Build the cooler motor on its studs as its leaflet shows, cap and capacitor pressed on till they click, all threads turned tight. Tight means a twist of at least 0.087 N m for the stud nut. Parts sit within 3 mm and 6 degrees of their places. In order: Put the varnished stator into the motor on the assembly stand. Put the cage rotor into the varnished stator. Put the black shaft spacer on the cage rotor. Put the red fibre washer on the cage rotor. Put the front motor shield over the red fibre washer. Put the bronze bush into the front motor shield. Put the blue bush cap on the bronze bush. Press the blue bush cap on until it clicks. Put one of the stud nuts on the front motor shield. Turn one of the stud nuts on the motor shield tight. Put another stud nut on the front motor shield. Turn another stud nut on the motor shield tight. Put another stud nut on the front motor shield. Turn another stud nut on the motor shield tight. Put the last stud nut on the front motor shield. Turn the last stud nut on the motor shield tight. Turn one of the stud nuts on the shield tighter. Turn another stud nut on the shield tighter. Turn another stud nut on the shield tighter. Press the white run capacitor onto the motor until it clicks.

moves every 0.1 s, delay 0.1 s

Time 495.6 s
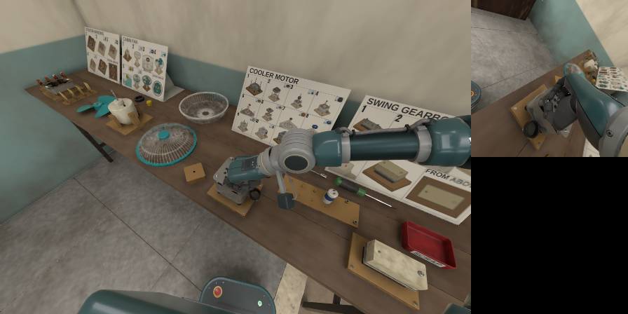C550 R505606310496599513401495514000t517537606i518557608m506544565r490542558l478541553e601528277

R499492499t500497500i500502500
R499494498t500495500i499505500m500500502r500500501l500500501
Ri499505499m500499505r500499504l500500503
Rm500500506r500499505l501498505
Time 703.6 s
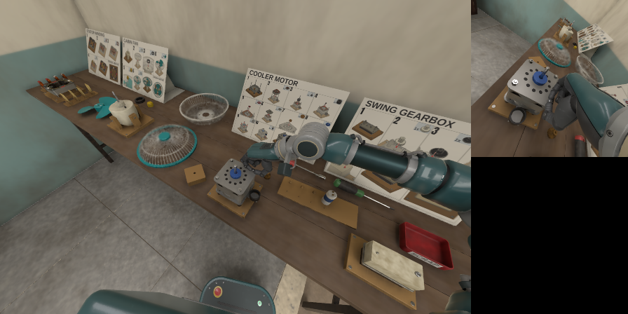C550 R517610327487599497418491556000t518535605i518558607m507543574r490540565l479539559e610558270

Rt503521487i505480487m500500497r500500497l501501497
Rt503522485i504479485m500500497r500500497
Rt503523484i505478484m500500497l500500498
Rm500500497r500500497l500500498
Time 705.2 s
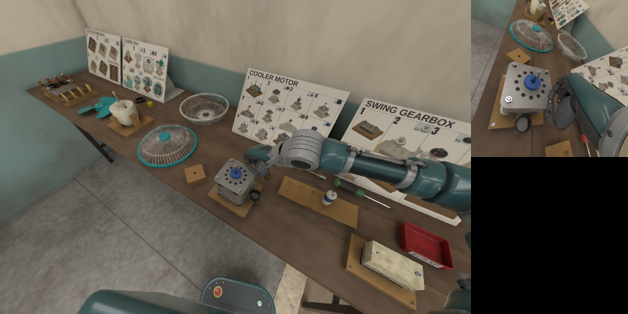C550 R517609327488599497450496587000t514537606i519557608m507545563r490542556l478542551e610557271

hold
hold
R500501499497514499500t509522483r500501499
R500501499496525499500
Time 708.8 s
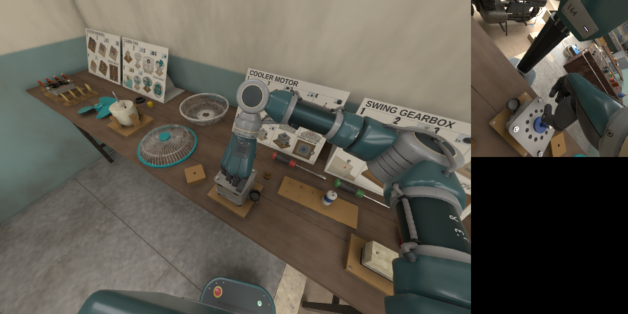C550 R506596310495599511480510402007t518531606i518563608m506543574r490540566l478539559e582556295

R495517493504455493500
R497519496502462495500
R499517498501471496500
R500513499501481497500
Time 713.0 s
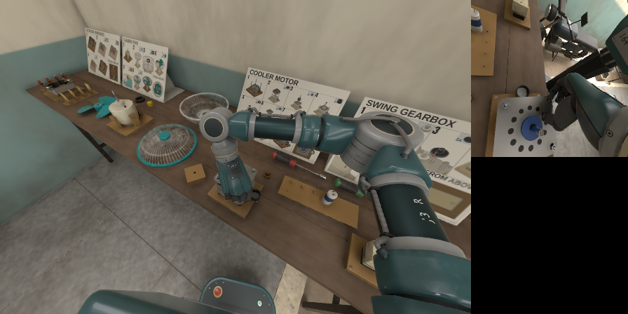C550 R505608309497599513542513410001t518534606i518556608m506543574r490540566l479539559e568552302

Rm500500497r500500497l501500497
Rt503523485i505477482m500500497r500500497l501501497
Rm500500497
Ri505476481m500500497r500500497l500500498
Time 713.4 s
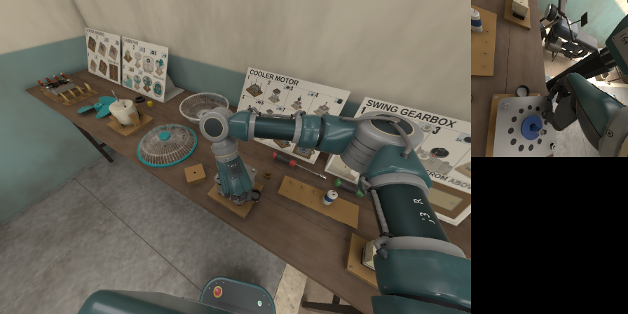C550 R505608309497599513542513410000t518536605i519557608m506543570r490540562l479539555e568552302

Rm500500497r500501497l500500498
hold
R499501499499507501500m500500497r500501498l500501498e504494499
R499501499499520503500
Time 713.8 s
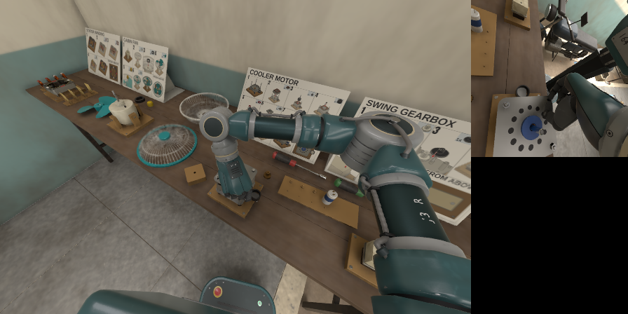C550 R505608309497599513542513410000t518536606i519557609m506544566r490541558l479540553e568552302

R499501499499530504500e520496493
R499501499499533504500t503523484m500501499r499501499l500501499
R499501499499525503500
R499501499500513502500
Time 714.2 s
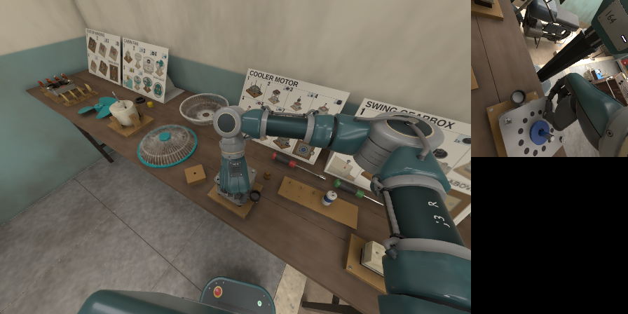C550 R505609309497599513506513401000t518536606i519557609m506544564r490541557l479541551e575551299

Rm500501499r500501499l500501500
R499501498500500500500
hold
R499501499500507501500
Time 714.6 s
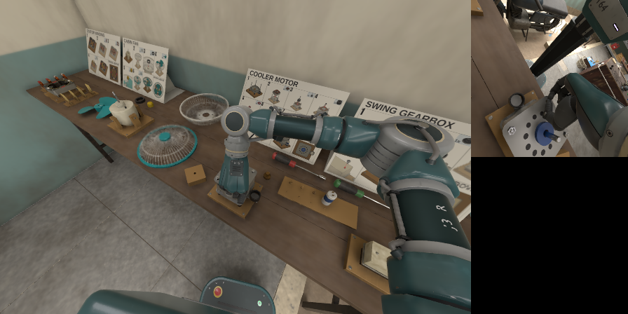C550 R505609309497599513495513401000t518536606i519557609m506545563r490542556l478542551e577552298

R499501499499520502500e515501493
R499501500499529504500
R500501500499532504500
R500501500499526503500
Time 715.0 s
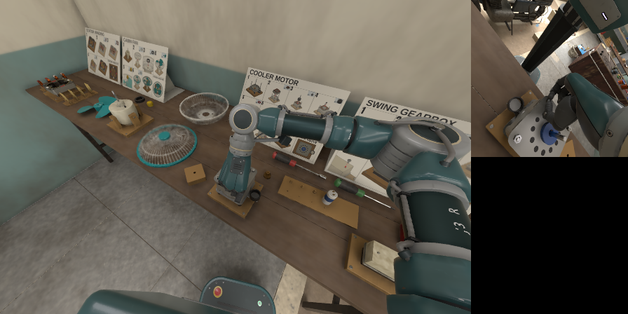C550 R505608309497599513470511405000t518536606i519557609m506545562r490542556l478542551e582551295

R499500499500513502500
R499500499500504501500
hold
hold
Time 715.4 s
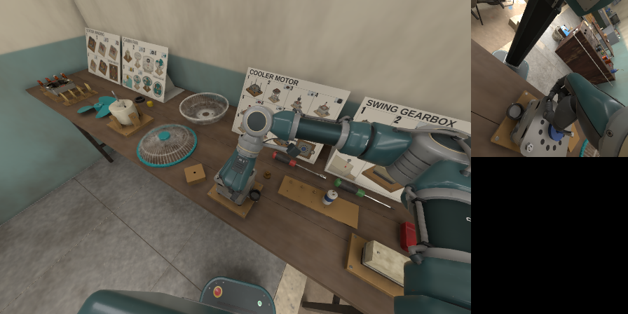C550 R505608309497599513449509415000t518536606i519557609m506545562r490542556l478542551e588553292

hold
R499501499
R499501498
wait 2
R499501498500513501500e510500493
R500501498499527503500
R500501499499533504500e524498482
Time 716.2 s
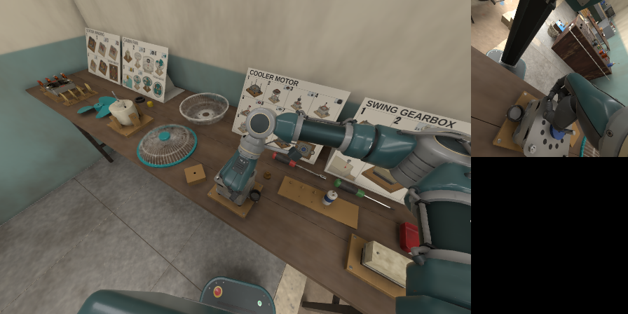C550 R505609309497599513438508422000t518536606i519557609m506545562r490542556l478542551e589554291

R500501498499531504500
R499501498500519502500i506476479r500501500
R499501498500507501500
hold
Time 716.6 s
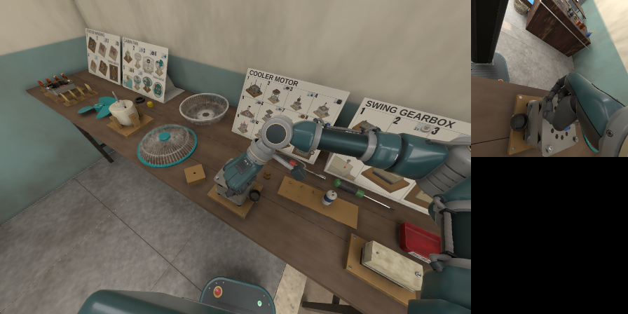C550 R505609310497599513415504448000t517537606i518557609m506545562r490543556l478542551e597553285

hold
R499501498499514502500
R499501499499527503500
R500501499499533504500
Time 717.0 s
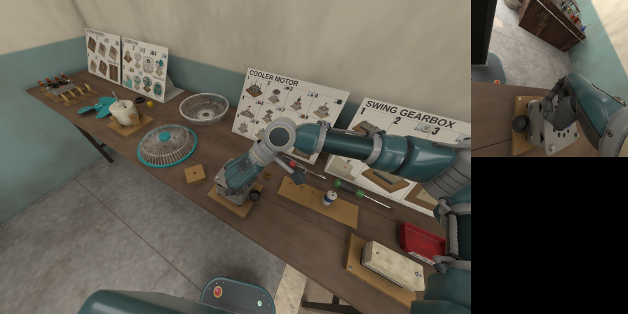C550 R505609309497599513408502460000t517537606i518557609m506545562r490543556l478542551e599553283

R499501499499531504500e515492485
R499501498499519503500
R499501498500507501500
Rt505522486
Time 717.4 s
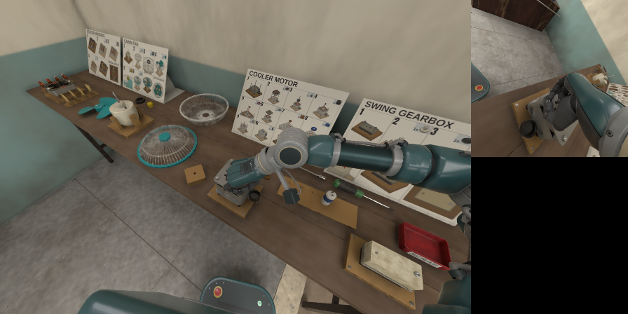C550 R505610310497599513400497494000t517537605i518557609m506545562r490543556l478542551e604551278

hold
R499501498500502500500
R499501498500514501500
R499502498499526503500
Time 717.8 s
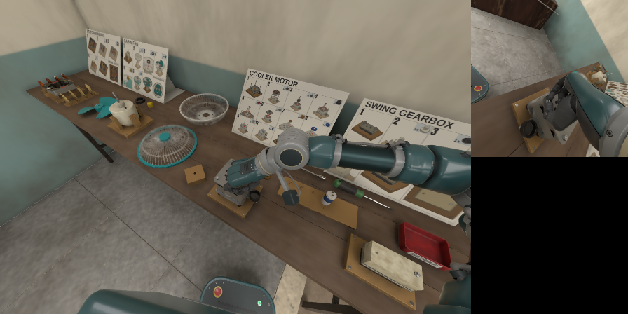C550 R505610310497599513400497498000t517537605i518557609m506545562r490543556l478542551e605551277

R499502498499532504500
R499502498499530504500
R499502498499519502500
R499501498499508501500
